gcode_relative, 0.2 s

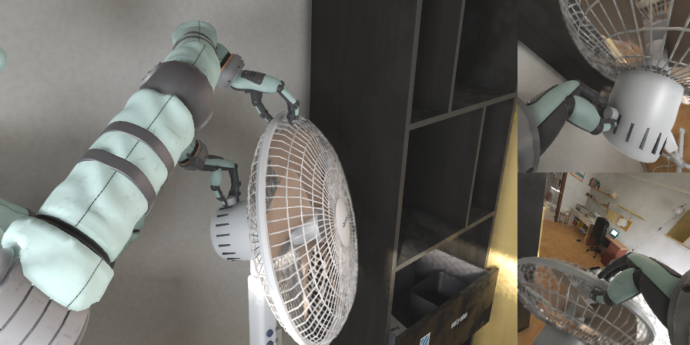R 605 18 1260, 39 -2 -92, 44 -87 21, 28, tips 13 23 104, 18 60 105, 4 67 105. L 557 114 1075, 13 -17 -98, -99 -5 -12, 11, tips 12 -22 104, 18 -49 107, 3 -42 103. Camera 0 -628 1497, 61 71 -37, 75 -66 -2

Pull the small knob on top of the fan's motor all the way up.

T1 G91 G1 X0.1 Y0.3 Z-0.1 A0.0 B0.0 C0.0 S13.1
T2 G91 G1 X-0.5 Y1.4 Z4.4 A0.0 B0.0 C0.0 S0.0
T2 M100 (thumb) 0.2 -1.3 -0.5
T2 M100 (index) -0.4 2.4 -1.2
T2 M100 (middle) -0.7 0.9 1.0
